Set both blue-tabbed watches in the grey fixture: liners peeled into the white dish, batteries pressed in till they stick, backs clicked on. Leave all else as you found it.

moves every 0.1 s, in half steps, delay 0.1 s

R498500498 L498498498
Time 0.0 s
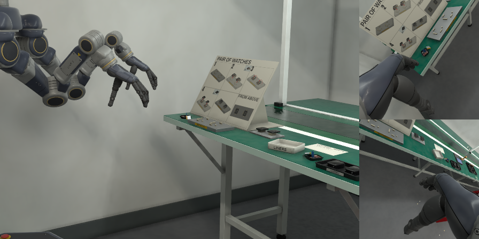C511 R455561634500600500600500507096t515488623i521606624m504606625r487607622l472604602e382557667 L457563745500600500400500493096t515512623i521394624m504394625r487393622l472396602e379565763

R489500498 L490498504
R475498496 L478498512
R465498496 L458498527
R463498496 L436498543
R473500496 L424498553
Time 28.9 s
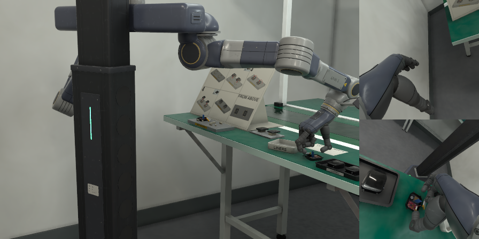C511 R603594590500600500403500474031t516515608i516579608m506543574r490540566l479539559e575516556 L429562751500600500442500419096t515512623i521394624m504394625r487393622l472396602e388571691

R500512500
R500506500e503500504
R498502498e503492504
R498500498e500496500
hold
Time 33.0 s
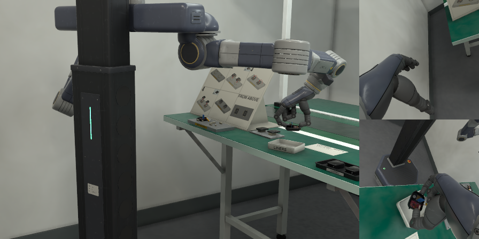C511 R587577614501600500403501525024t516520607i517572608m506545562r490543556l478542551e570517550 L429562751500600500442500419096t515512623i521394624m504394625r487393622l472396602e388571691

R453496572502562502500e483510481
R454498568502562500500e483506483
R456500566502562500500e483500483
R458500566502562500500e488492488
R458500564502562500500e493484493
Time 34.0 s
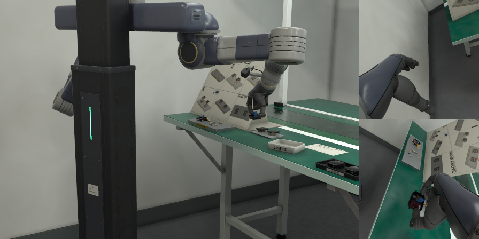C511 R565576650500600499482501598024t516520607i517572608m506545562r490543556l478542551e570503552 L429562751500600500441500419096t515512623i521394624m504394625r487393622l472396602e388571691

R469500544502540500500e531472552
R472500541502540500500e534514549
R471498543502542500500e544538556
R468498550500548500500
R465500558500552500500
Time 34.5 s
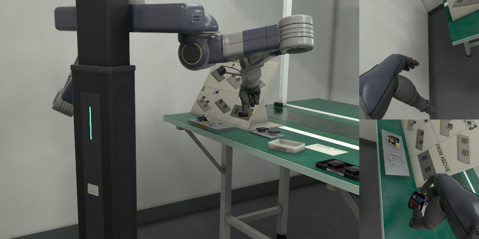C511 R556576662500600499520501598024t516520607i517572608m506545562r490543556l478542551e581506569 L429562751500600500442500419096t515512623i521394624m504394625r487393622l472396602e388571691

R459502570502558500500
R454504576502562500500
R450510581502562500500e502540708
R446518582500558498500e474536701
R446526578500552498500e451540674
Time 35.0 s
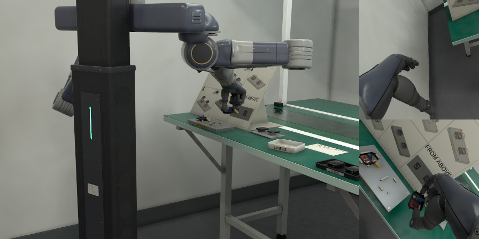C511 R545578683500600500568500573024t516520607i517572608m506545562r490543556l478542551e586520618 L429562751500600500442500419096t515512623i521394624m504394625r487393622l472396602e387571692

R452534567500542500500e444540631
R470536541500526500500e460530575
R488532516500512500500
R498520502502504500500
R500510498
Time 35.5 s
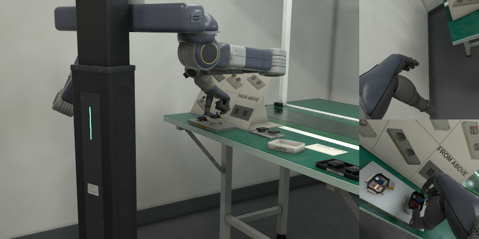C511 R536587696500600500586500552024t516520607i517572608m506545562r490543556l478542551e577528637 L429562751500600500442500419096t515512623i521394624m504394625r487393622l472396602e387571691

hold
R500500498500500500500
hold
hold
hold
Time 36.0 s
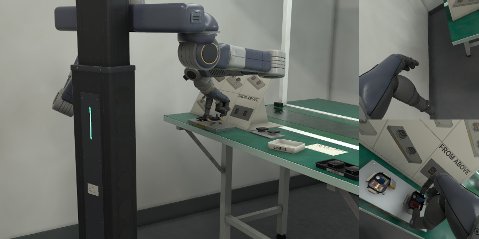C511 R536588696500600500586500552024t516520607i517572608m506545562r490543556l478542551e577528638 L429562751500600500442500419096t515512623i521394624m504394625r487393622l472396602e387571691

hold
R501498496
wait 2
R502502498
R501508496500502500500
R501516494
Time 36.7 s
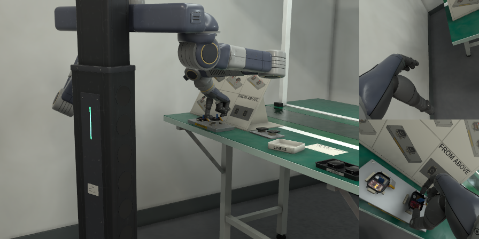C511 R536589695500600500586500551024t516520607i517572608m506545562r490543556l478542551e577528637 L429562751500600500442500419096t515512623i521394624m504394625r487393622l472396602e387571691

R501516494
R501512496
R500508498
R500504500
R500504500
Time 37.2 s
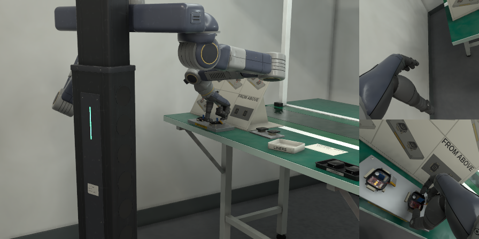C511 R536591695500600500586500551024t516520607i517572608m506545562r490543556l478542551e577530637 L429562751500600500442500419096t515512623i521394624m504394625r487393622l472396602e387571691

R502504502
R503502504t501509497
R503502506
hold
hold
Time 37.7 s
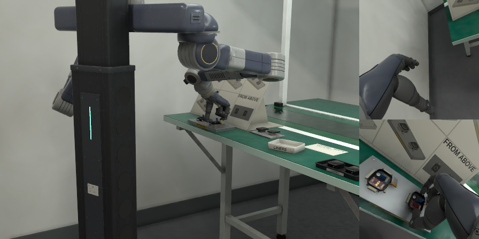C511 R536592696500600500586500551024t517519607i517572608m506545562r490543556l478542551e576530637 L429562751500600500442500419096t515512623i521394624m504394625r487393622l472396602e387571692

R504500497
R503500495
R503502493
R501502496
hold
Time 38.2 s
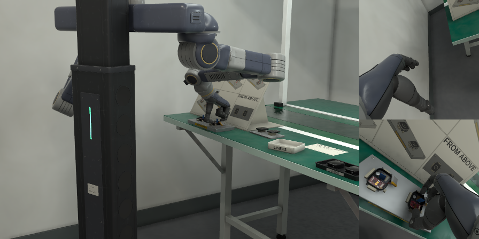C511 R536593695500600500586500551024t517519607i517572608m506545562r490543556l478542551e577531637 L429562751500600500442500419096t515512623i521394624m504394625r487393622l472396602e387571692

hold
Rt500507498i501494498
Rt500502499i500498499
Rt500499500i500501500
Rt499498500i500502500
Rt499496500i500504500
Rt499495501i499507500m500499503r500499502l500499501
Rt499497500i499505500m500499506r500496503l500499504
Rr500499505l500499503
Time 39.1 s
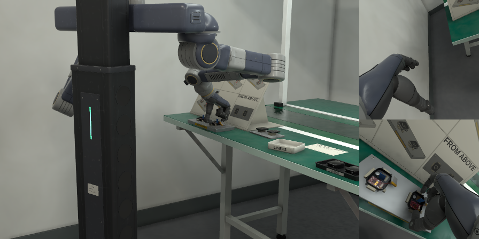C511 R537593695500600500586500551031t516515608i516577608m506545564r490542557l478541552e577531637 L429562751500600500442500419096t515512623i521394624m504394625r487393622l472396602e387571691

Rt500501500m500500506r500499503l501499505
R499496496m500500506r500501505l501499504
R499492496l501499504
R501480494m500500503e502488500
R501470492r500500502e504480499
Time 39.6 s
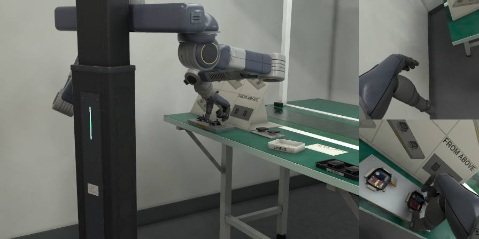C511 R536591695500600500586500551031t516515608i516579608m506544573r490541564l479539558e577530637 L429562751500600500442500419096t515512623i521394624m504394625r487393622l472396602e387571691

R501470492l500500501e502484500
R499476492e502488500
Rr500499501
R502496498
hold
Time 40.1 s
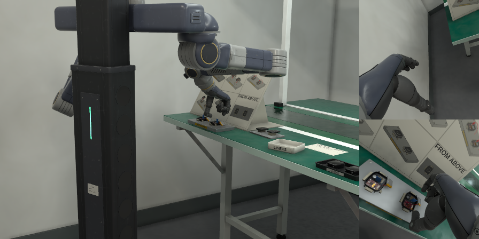C511 R536586694500600500586500551031t516515608i516579608m506544574r490541566l479539560e578527636 L429562751500600500442500419096t515512623i521394624m504394625r487393622l472396602e387571691

hold
hold
Rt500498504i499503506
Rt502491512i498511514
Rt500482515i499520515
Rt497477511i501522509
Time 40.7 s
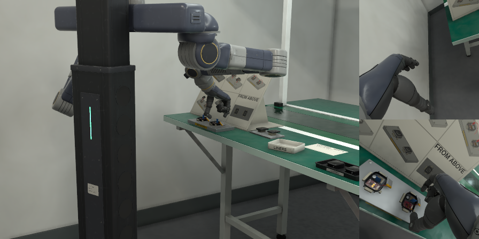C511 R537586694500600500586500551047t517506619i514592622m506544574r490540566l479539560e578527636 L429562751500600500442500419096t515512623i521394624m504394625r487393622l472396602e387571691

Rt499483504
Rt500490500
Rt500496499i500501500
hold
hold
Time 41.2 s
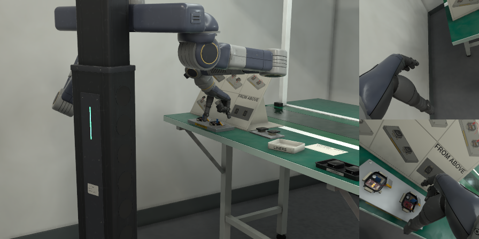C511 R537586694500600500586500551072t515488623i515606624m506544574r490540566l479539560e578527636 L429562751500600500442500419096t515512623i521394624m504394625r487393622l472396602e387571691

hold
R500496498t500506501i500496501
Rt500514502i500489502
R500494498t500515501i500486501
R500490498i500486501
R500488498t500505500i500489500
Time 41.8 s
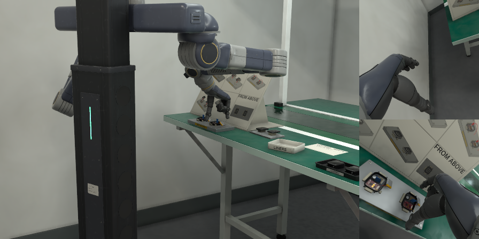C511 R537585694500600500586500551053t515500624i515592625m506544574r490540566l479539560e578526636 L429562751500600500442500419096t515512623i521394624m504394625r487393622l472396602e387571691

R500488498i500488500
R502490498t500501498i500490500
R502490500t500509500i500489500
R502490502500502500500t500511500i500488500
R502492502t500511500i500487500
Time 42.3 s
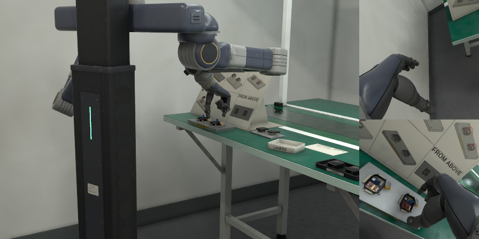C511 R537582694500600500586500551036t515509625i515575626m506544574r490540566l479539560e578525637 L429562751500600500442500419096t515512623i521394624m504394625r487393622l472396602e387571691

R502498502t500509500i500492500
R503504504t500510500i500494500
R502510502t500510500
R502512500t500511500i500497500
R502512498t500503499i500495499
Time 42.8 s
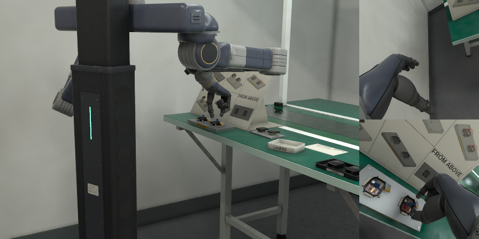C511 R537583695500600500586500550015t515524625i516564626m506544574r490540566l479539560e578526637 L429562751500600500442500419096t515512623i521394624m504394625r487393622l472396602e387571691

R500512498t500503500i500499500
R500510498t500503500
R500508498
R500506498
R500504498
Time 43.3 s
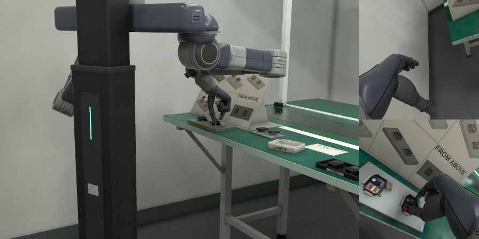C511 R537586695500600500586500550008t515530625i516562626m506544574r490540566l479539560e577528637 L429562751500600500442500419096t515512623i521394624m504394625r487393622l472396602e387571691

R500504498
hold
R502502498
R502502498
hold
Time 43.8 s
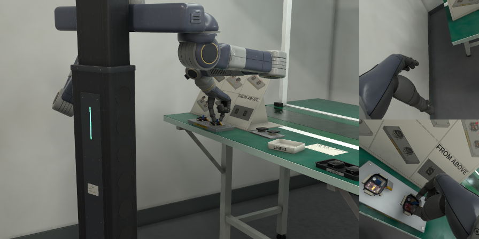C511 R537587695500600500586500550007t515531625i516562626m506544574r490540566l479539560e577528637 L429562751500600500442500419096t515512623i521394624m504394625r487393622l472396602e387571691

R500500498
R500500498
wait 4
Rt500506500i501494500
hold
Rt500506500i501493500
Rt499505500i500493500
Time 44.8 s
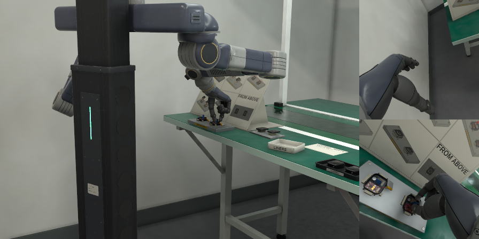C511 R537587695500600500586500550000t515536625i516557626m506544574r490540566l479539560e577528637 L429562751500600500442500419096t515512623i521394624m504394625r487393622l472396602e387571691

Rt499505500i500494500
Rt500505499
Ri501496498
R502496498t501506497i501494497m500500497r500500497l500500497
R502490500l501500497e504488499
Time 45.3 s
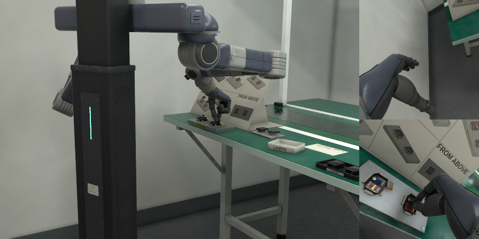C511 R537587695500600500586500550000t515539625i517550625m506544574r490540566l479539560e577528637 L429562751500600500442500419096t515512623i521394624m504394625r487393622l472396602e387571691

R504484499t501511497i501494498m500500497r500500497
R504480499m500500497r500500497l501501498
R504472499m500500497l500500498
R502470498
R500476498m500500497r500501498l500500498
